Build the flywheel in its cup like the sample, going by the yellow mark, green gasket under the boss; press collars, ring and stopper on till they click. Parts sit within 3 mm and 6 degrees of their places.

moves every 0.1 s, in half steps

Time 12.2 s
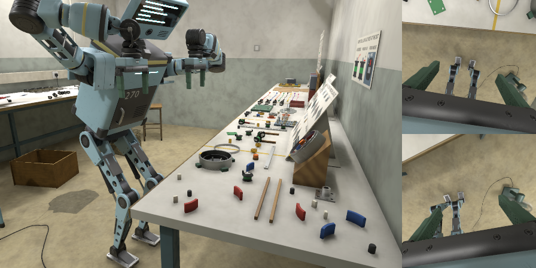C516 R438535493500600500451500413110e363469480 L492535563501600500451500413110e519509630

hold
R500492500 L500492500
R500476500e497478506 L500476500499500499500e496492496
R499462501499500499500e497458508 L499460501e492482494
R499460501e498450507 L499458501e492472497
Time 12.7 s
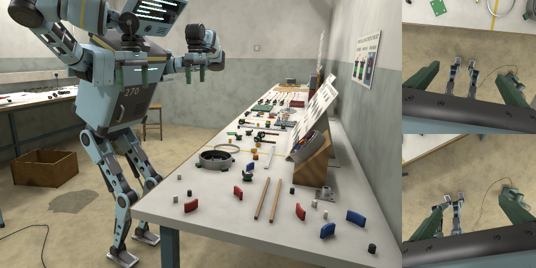C516 R438529493501600500452500413110e363465481 L492529563501600499452500413110e519507629

R500470500e501456504 L500472500e492474500
R501488499501500501500e506474500 L501490499501500501500e494490500
L501502499e499504499
hold
R500498500
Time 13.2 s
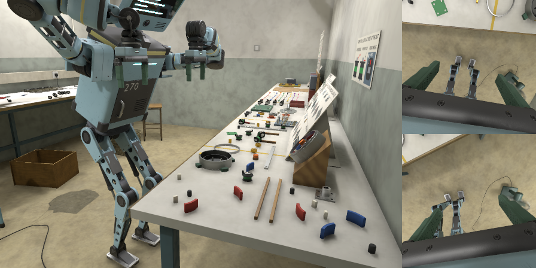C516 R439527493500600500451500413110e363459482 L493527563501600500452500413110e518505629

hold
hold
B501499501
B502497502
B503494505
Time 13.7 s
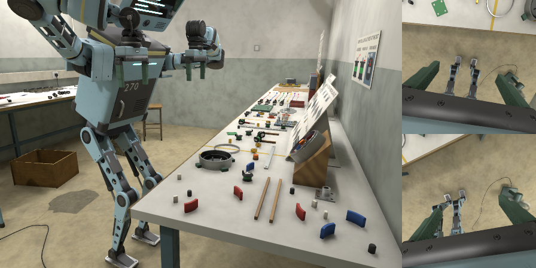C516 R439527492500600500452500412110e364459481 L493526563501600500452500412110e517504629

B505491507
B507488509
B509485511
B510482513
B511479515
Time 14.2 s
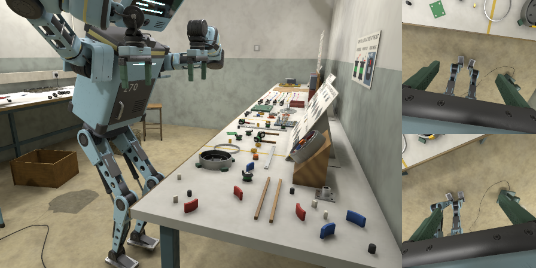C516 R444527485500600500456500410110e369459472 L495526558501600500456500410110e517504625

B513477517
B515475520
B516473521
B517471522
B518469523
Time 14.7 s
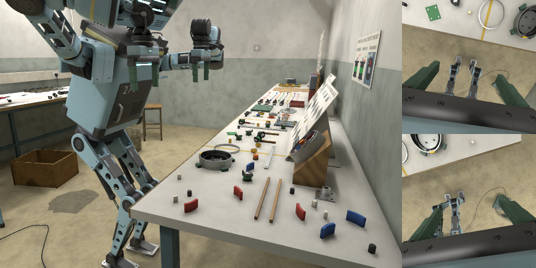C516 R454527472500600500463500407110e379459454 L499526549501600500463500407110e516504618

B519467525
B520466526
B521465527
B522464528
B522463529
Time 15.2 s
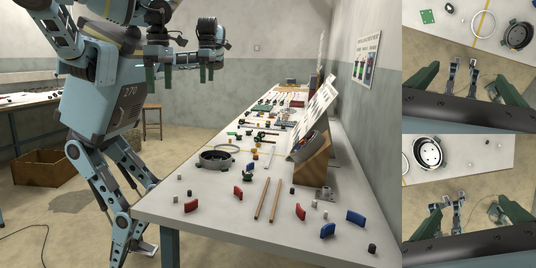C516 R467527458500600500471500404110e396459431 L505526538501600500471500404110e515504608

B523462529
B523462529
B523461530
B522462530
B523462529
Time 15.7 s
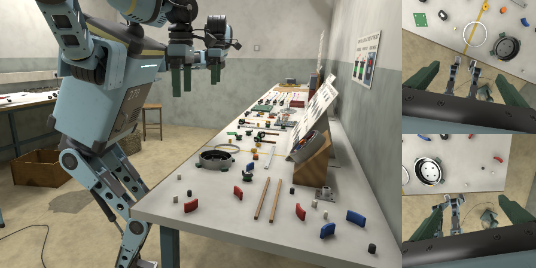C516 R487527441500600500484500401110e418459408 L514526526501600500484500401110e516504597

B523462529
B522463529
B521464528
B521465527
B520466526
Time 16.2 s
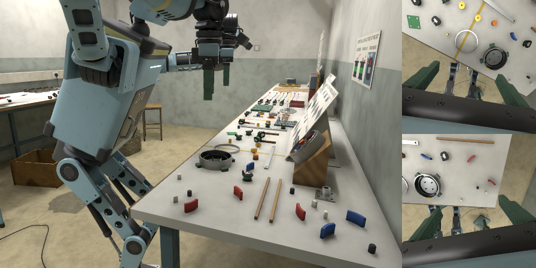C516 R506527429500600500494500400110e441459388 L524526516501600500494500400110e518504587

B519467525
B518469523
B517471522
B516473520
B514476519
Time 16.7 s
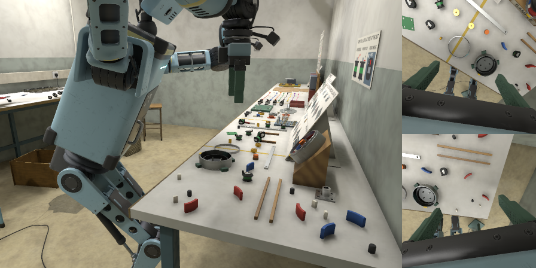C516 R522527420500600500503500400110e461459374 L532526508501600500503500400110e520504578

B512478517
B511480515
B510483513
B509486511
B507488509
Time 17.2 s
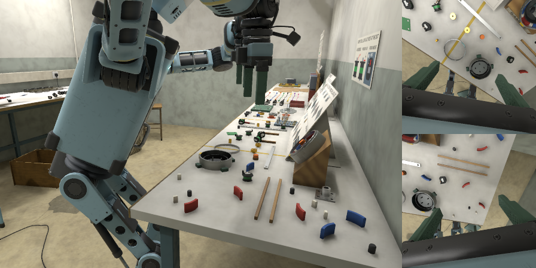C516 R532527416500600500508500400110e474459366 L538526505501600500508500400110e522504574

B505491507
B503494504
B501497502
hold
hold
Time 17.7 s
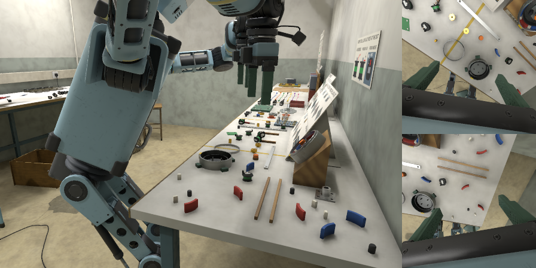C516 R533527415500600500509500400110e478459364 L539526504501600500509500400110e522504572

hold
hold
L501502501500500500460
L499508511500500500460e495494518
L500518527500500500460e488484535
L500532551500500500468e475480565
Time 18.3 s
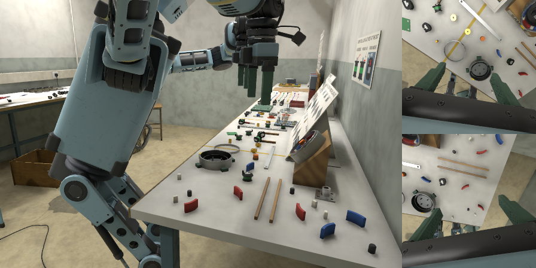C516 R533527415500600500509500400110e477459364 L539528506501600500509500400080e521503576

L499546571500502500500e465478583
L500556584e456482591
L500556586499502501500e453498585
L498556588
L497558586500502500500
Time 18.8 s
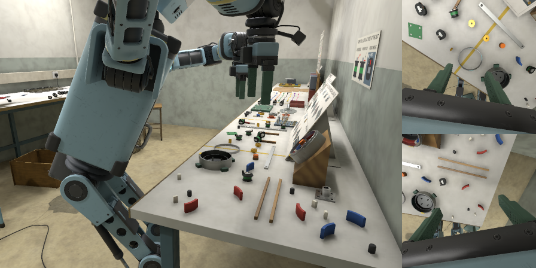C516 R533526415500600500509500400110e477459364 L539543528501600500508500400063e509502599

L500558586501502501500
L500556586501502501500
L500558586500502500500
L500558586500502500500
L500558586500502500500
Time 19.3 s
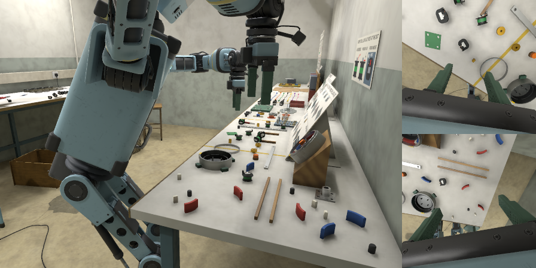C516 R533527415500600500509500400110e477459364 L539557550500600500506500400063e494511615

L500558586500502500500
L500558586500502500500
L500558584500502500500
L499558579
L499558571501502499500
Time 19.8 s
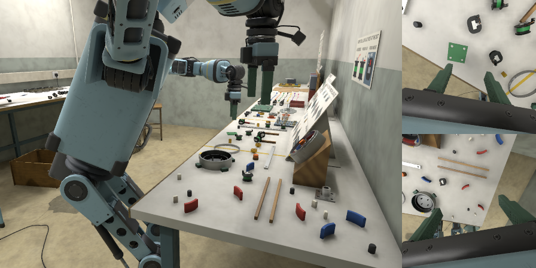C516 R533527415500600500509500400110e477459364 L539575575500600499504499400063e479517625

L500546548
L500532527
L500518508
L500506503
hold
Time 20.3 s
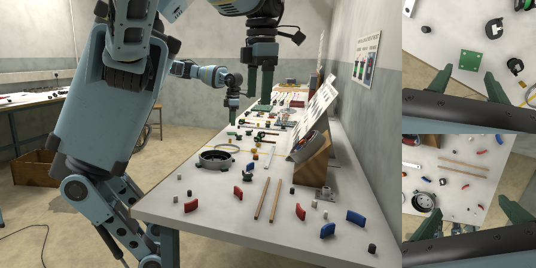C516 R533527415500600500509500400110e478459364 L539583582500600500503500400063e475519627

hold
hold
L503514497501498501500
L503530494
L502546496500498500500
L500554497500496500500
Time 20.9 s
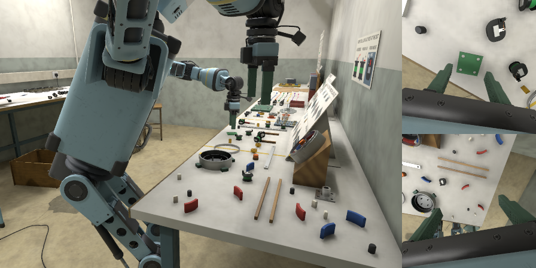C516 R534527415500600500509500400110e478459364 L539589582500600500504500400063e477521626

L500546500
L500528500
L500512500
hold
L500500500
hold
L500500500500500500467
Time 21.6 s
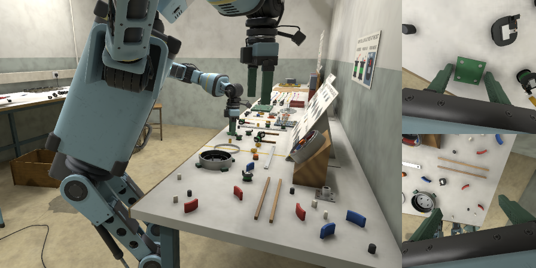C516 R533527415500600500509500400110e478459364 L539596582500600500506500400063e477524625

hold
hold
hold
L500498500
L500486500
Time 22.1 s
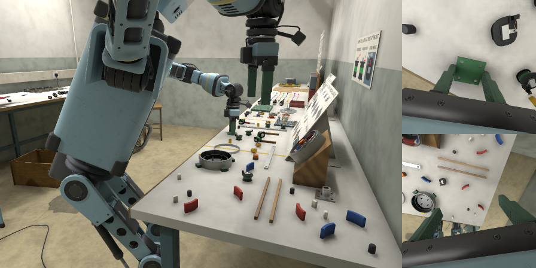C516 R533527415500600500509500400110e478459364 L539595582500600500506500400051e477524625

L500470500
L500456497
L499448493
L494442473500504500500e508474500
L487444447499506501500e519480494
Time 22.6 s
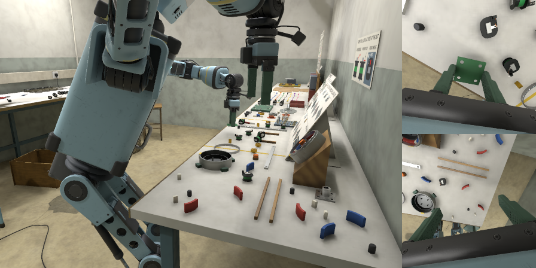C516 R533527415500600500509500400110e478459364 L538582577500600500504500400051e478520626

L479460420499508501500e532492485
L474482402500510500500
L471496394500512500500
L473498392499514501500
L473500392499514501500
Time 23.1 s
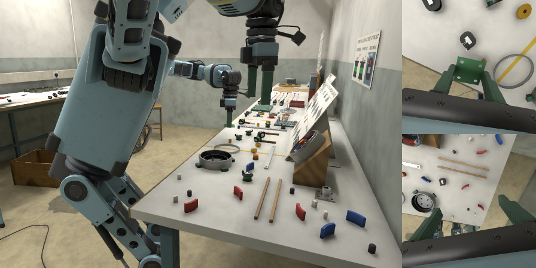C516 R533527415500600500509500400110e477459364 L532578553500600500494500400051e490520618

L473500395499514501500
L473500395500514500500
L473500395500514500500e566508427
L471500394497516500500e562506422
L473500392497516500500
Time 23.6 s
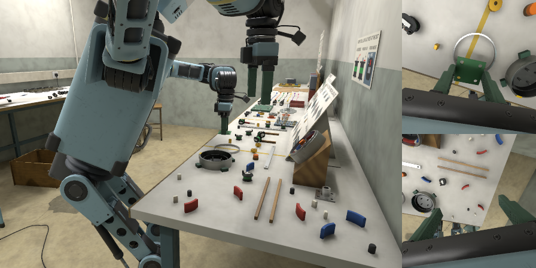C516 R534527415500600500509500400110e478459364 L524578521500600500479500402051e508524600

L473500395500514500500
L471498394500512500500
L473500395497512500500
L473502395497512500500
L473508398500510500500
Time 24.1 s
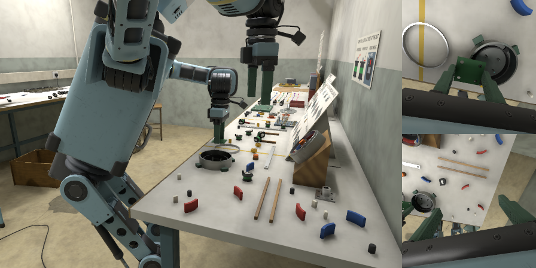C516 R533527415500600500509500400110e478459364 L516578492500600500468500405051e521527572

L476514408500508500500
L485524438499506499500
L493528471
L496518493
hold
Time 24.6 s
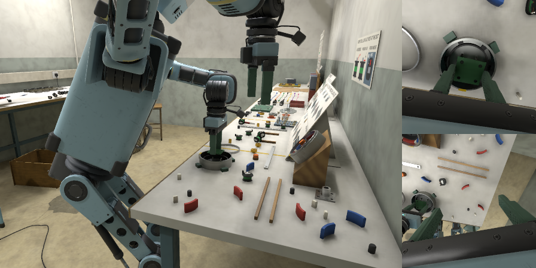C516 R533527415500600500509500400110e477459364 L513584481500600499465500406051e523530558

L501500501
hold
hold
L500506503
L500514506501502501500
L500524503
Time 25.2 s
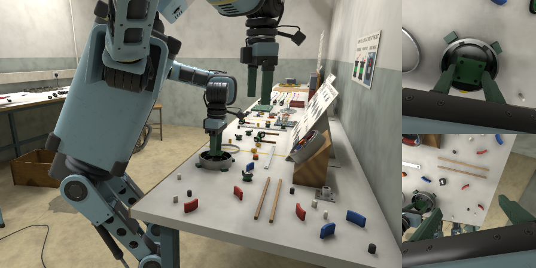C516 R533527415500600500509500400110e477459364 L513586481500600500464500407051e522531558

L500532500
L499536499
L500534500
L500528500
L500520500
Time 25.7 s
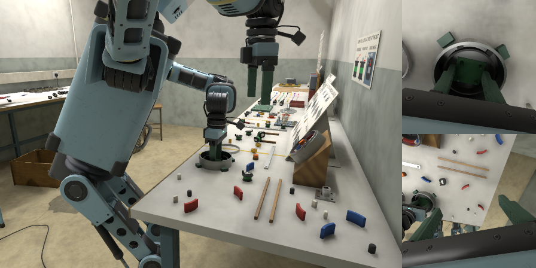C516 R533527415500600500509500400110e477459364 L513594481499600500464500407051e521536558

hold
hold
L500500500500500500514
L500500500500500500507
hold
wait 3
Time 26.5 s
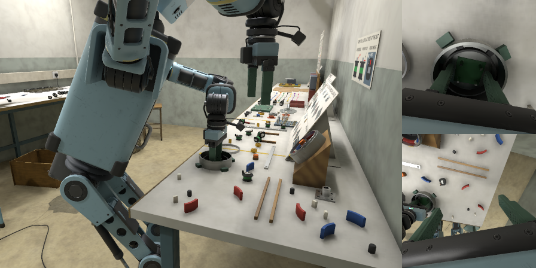C516 R533527415500600500509500400110e477459364 L513595481500600500464500407058e521536558

L500498500
L500486500
L500472500
L500458500
L498452507
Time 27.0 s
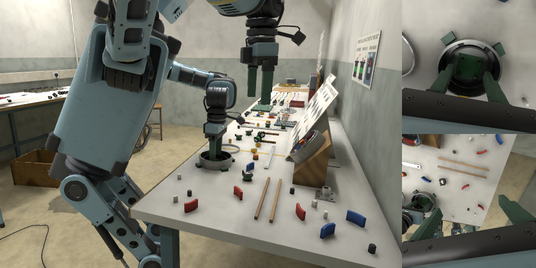C516 R533527415500600500509500400110e477459364 L513588481500600500464500407058e522533558

L490456531499496499500
L481464560497492497500
L477472585500490500500
L477478599503488506500
L479480605504486510500
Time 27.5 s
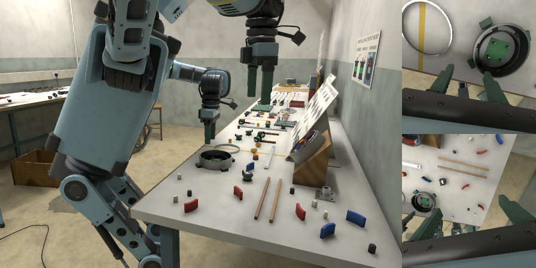C516 R533527415500600500509500400110e477459364 L508580499500600499471499404058e519528576

L483478607505484514500
L485474608505482520500
L486472607506482522500
L486474607505484517500
L488476606502484514500e421472598
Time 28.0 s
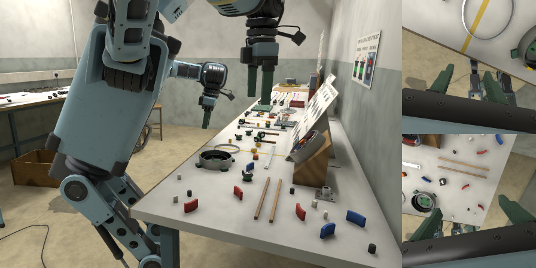C516 R534527415500600500509500400110e477459364 L504572531483599501488499401058e505524604

L487476608502486511500e412468593
L488478606502488509500
L486480607501488504500
L486480607501486501500
L483482604501488499500
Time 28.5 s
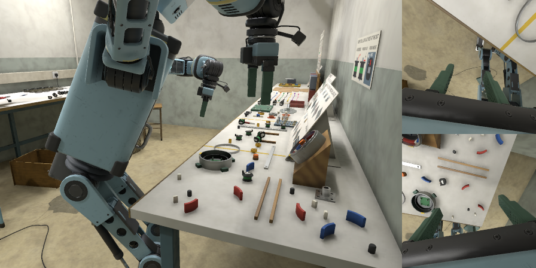C516 R533527415500600500509500400110e477459364 L500567557478598499499499400058e477517626

L483482604502488496500
L482480605502488493500
L479480605502488490500
L475480604502486487500
L474478602504486483500
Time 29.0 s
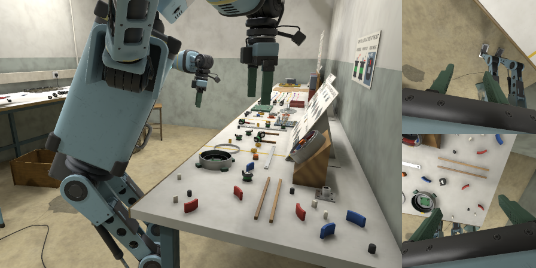C516 R533527415500600500509500400110e477459364 L494561589488599498513499401058e440509634

L472478598504486480500e370484485
L474480591505486482500
L481486568504490486500
L488492546
L496496522501498499500
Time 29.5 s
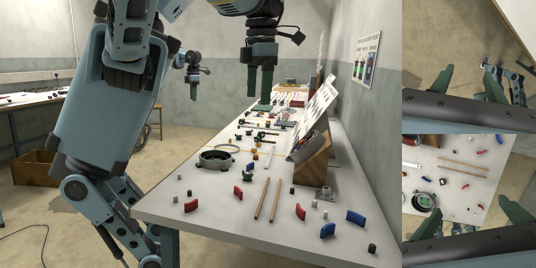C516 R533527415500600500509500400110e478459364 L488557608500600499521499402058e414506630

hold
hold
hold
hold
R502500496500502500500
R503498489501508499500
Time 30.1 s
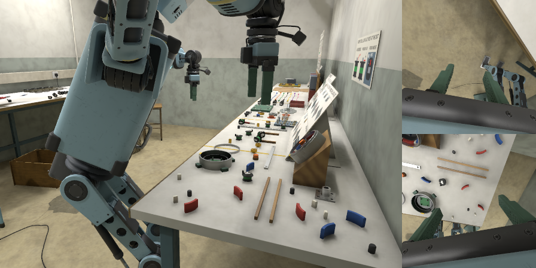C516 R534527415500600500508500400110e477459364 L488557608500600500521500402058e414506629

R502498482500512497500
R504496475500518497500
R506496468502522496500
R508496461502526496500e472510484
R505498455503532494500e471512483
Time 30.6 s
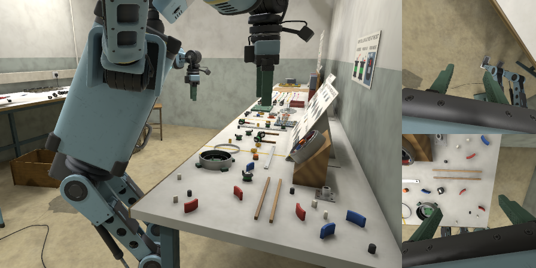C516 R535526406504600501487502401110e472461360 L488557608500600500521500402058e414507629

R504498451503536494500e468516480
R504500445504538496500e469522477
R502506442506540497500e467528476
R502508439507544496500
R499512439507548496500
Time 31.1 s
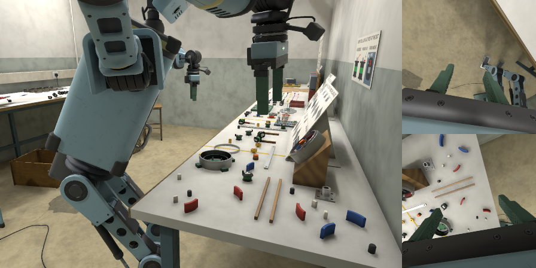C516 R536526392508600505455508411110e463468353 L488557608500600500521500402058e414507629

R497518440509548498500e469540474
R497524443510548499500e474546475
R498530448511548501500e479550476
R498536453511548503500e483552478
R499540460512548505500e490558480
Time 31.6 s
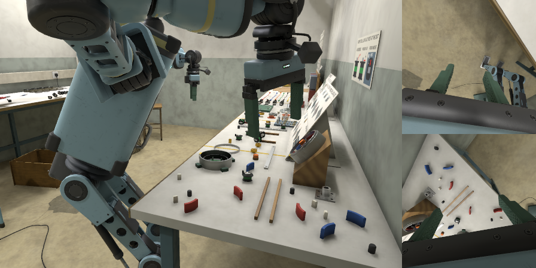C516 R536535376511599511417516446110e456481347 L488557608500600500521500402058e414506629

R500546467512546505500e492558483
R504550475511544506500e499558484
R508550482511542509500e508556488
R510552491509540510500e512556489
R514552498509538510500e520554493
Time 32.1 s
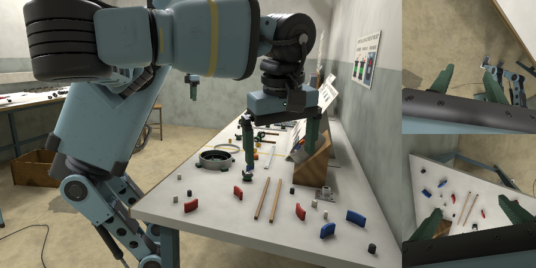C516 R538548371510598517402512485110e457497343 L488556608500600500521500402058e414507629

R518548505507536510500e526548496
R519548509505532512500e530544497
R521542514502530511500e535536500
R525538515501528510500e537532505
R525534518498526510500e538530506
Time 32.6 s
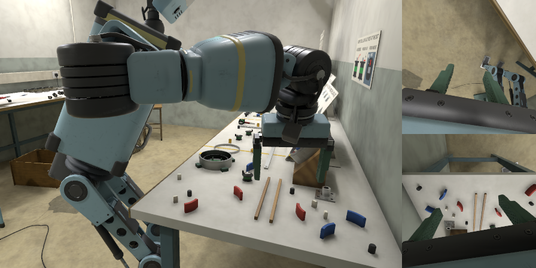C516 R543559374505598519401503513110e466508343 L488557608500600500521500402058e414507629

R525530518495524510500e539524505
R525524518494522508500e539516508
R526520517493520507500e536510508
R523516514491518505500e536502508
R522510512490516504500e532498509
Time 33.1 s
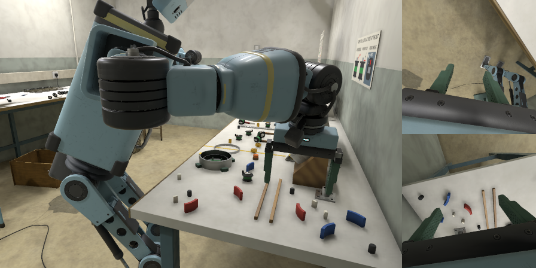C516 R550566379501599511406497535110e477513345 L488557608500600500521500402058e414506629

R519506509491516502500e529498509
R518506508491514502500e526496508
R518504505491512502500e524496508
R515502505493510501500e521496508
R511502503493510501500e517494507
